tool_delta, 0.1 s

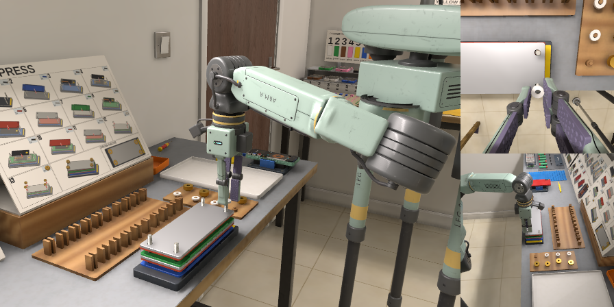R 4 358 835, 0 100 0, 46 0 89, 17. Base. Camera 1306, 1 31 95, 100 -3 0

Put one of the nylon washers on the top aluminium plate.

R500500502500500500495 B500500500
